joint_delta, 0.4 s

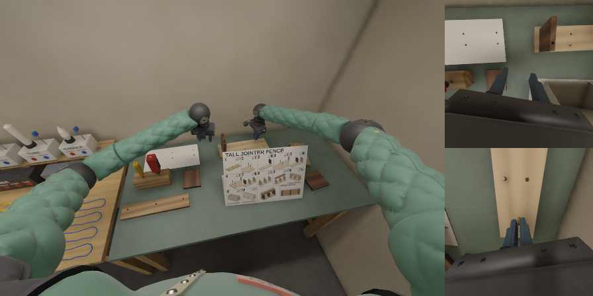R joints 72 23 -97 59 82 -69 -82, 956 -161 88, 0 0 -100, 87 50 0, 6. L joints 47 37 -57 109 -134 95 56, 764 137 244, 26 0 -97, -1 -100 0, 45. Torso joints 902. Base. Camera 148 6 859, 67 4 -74, 7 -100 0

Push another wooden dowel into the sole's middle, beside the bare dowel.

R493438498467492500532494 L500500500500500501501500
